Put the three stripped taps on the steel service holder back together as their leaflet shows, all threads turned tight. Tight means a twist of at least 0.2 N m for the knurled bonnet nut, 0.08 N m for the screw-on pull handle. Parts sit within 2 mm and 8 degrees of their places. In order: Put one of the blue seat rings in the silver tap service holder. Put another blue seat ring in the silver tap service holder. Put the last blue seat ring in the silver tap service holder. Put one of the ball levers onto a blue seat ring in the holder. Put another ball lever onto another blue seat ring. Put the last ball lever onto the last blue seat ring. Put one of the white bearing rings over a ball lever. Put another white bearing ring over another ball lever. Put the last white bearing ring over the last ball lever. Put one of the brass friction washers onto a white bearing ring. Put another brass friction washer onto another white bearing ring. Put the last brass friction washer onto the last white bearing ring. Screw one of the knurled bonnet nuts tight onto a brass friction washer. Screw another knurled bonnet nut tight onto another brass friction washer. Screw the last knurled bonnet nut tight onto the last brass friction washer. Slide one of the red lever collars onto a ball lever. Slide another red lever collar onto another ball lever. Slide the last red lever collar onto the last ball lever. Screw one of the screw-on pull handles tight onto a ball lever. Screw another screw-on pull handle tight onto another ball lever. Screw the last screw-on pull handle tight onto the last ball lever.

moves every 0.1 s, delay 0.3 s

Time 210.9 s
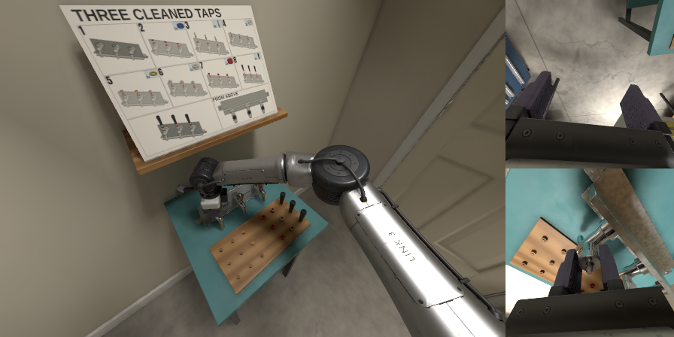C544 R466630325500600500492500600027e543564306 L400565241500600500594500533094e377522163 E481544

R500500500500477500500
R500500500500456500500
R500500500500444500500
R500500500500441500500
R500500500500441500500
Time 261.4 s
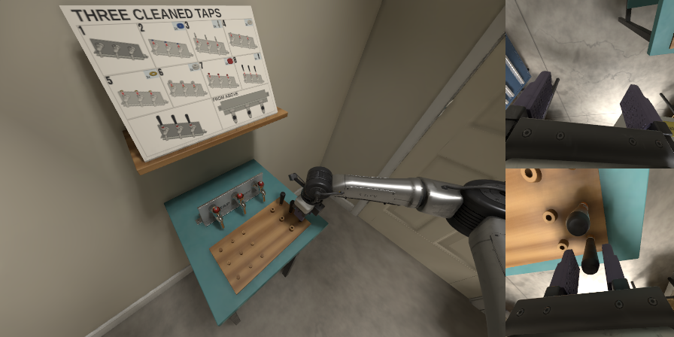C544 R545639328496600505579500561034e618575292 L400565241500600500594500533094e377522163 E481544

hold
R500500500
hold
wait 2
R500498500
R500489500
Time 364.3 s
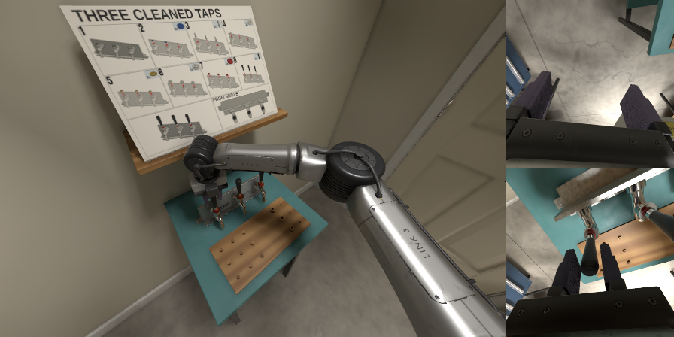C544 R466611326496600505581500558030e548563307 L400565241500600500594500533094e377522163 E481544

hold
hold
hold
R500500500500500500470
hold
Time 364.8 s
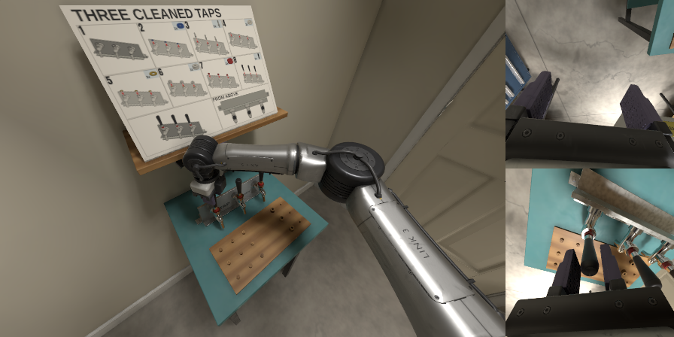C544 R466611325496600505531496595030e548563307 L400565241500600500594500533094e377522163 E481544

hold
hold
hold
hold
R500500500500513501500
R500500500499535502500
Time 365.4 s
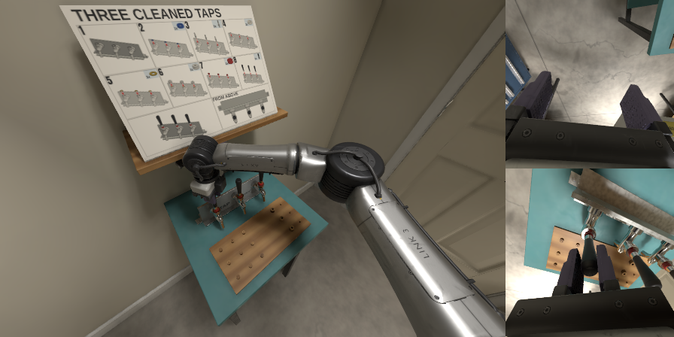C544 R466611325496600505531496595021e548563307 L400565241500600500594500533094e377522163 E481544

R500500500498551503500
R500500500497557503500
R500500500497558504500
R500500500497559504500
R500500500497559505500e501495500
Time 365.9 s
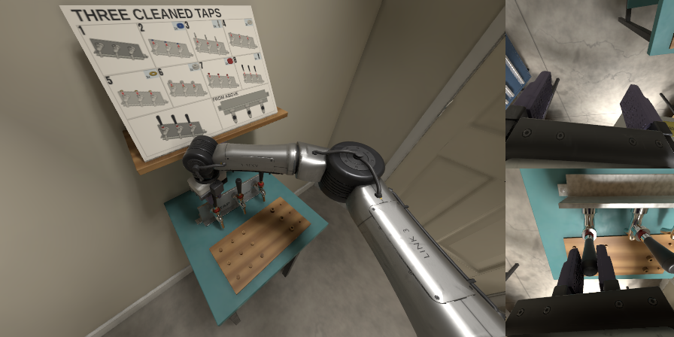C544 R466611326497600506581499559021e548562307 L400565241500600500594500533094e377522163 E481544

R499500500498559505500
R499500500498559504500
R499499500498559504500
R499499500498559505500
R499499500498558505500
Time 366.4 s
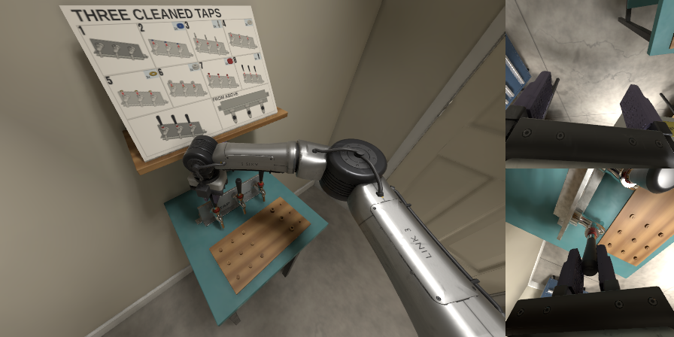C544 R466611326497600505592505460021e548560306 L400565241500600500594500533094e377522163 E481544

R499499501498558504500
R499499501498559504500
R499499500499559504500e500492499
R500499500499559504500
R499499500498559504500
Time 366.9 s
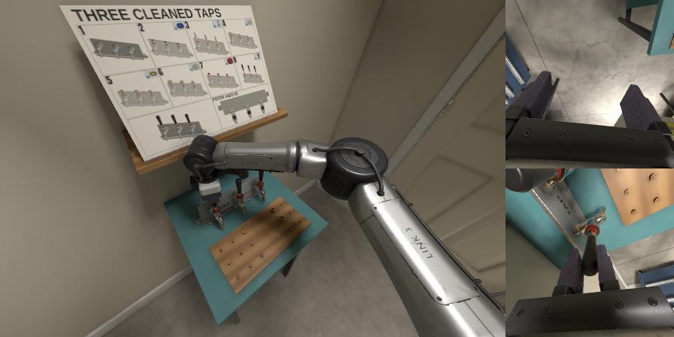C544 R466611326496600505512505401021e548559306 L400565241500600500594500533094e377522163 E481544

R499499500497559504500
R499499500497559504500
R499499500497558504500
R499499500497558504500e499492498
R500499500497559504500
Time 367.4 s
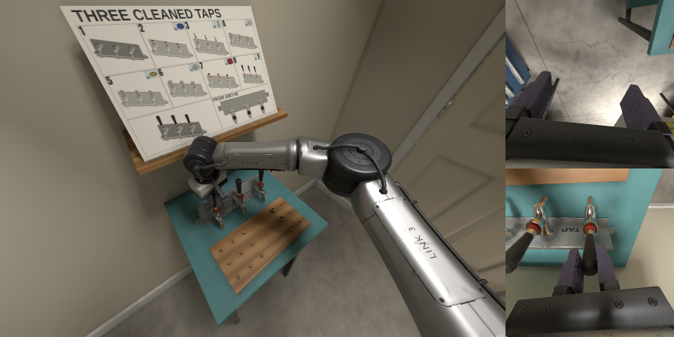C544 R467611331496600506419501441021e548556310 L400565247500600500595500532094e376521169 E481544

R499499500498559504500
R499499500498559504500
R499499501498559504500
R499499501498558505500
R499499501498558504500
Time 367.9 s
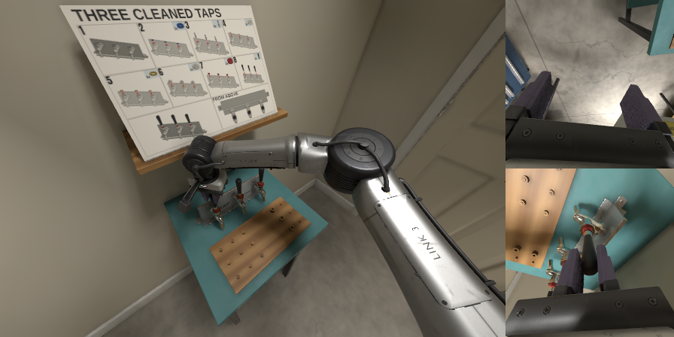C544 R466611325497600506405495530021e547554305 L400565241500600500594500533094e377522163 E481544

R500499501498558504500
R500499501499547503500
R500499500500525502500
hold
hold
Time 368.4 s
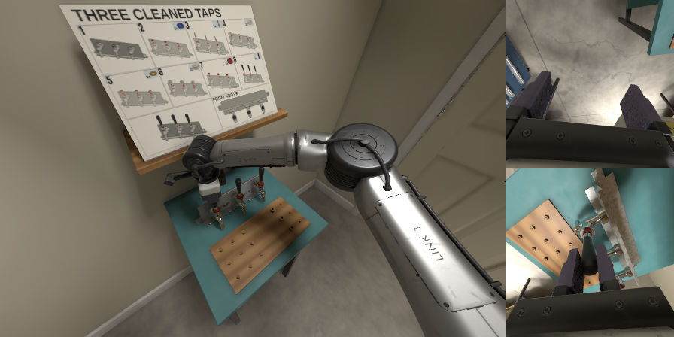C544 R466611325497600505482494598021e546550304 L400565241500600500594500533094e377522163 E481544

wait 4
R500498501
hold
hold
R500498500500500501510
R500498500500500501509
R500498501500500500500
hold
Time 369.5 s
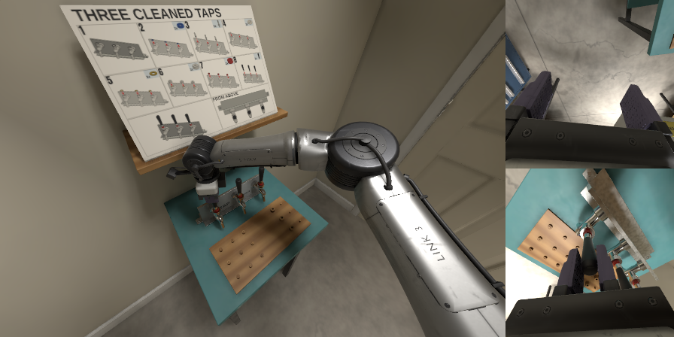C544 R466611326496600505488494599021e546550304 L400565241500600500594500533094e377522163 E481544

R500499500
hold
R500501499501488499500
R500501500501465498500
R500500500502448497500
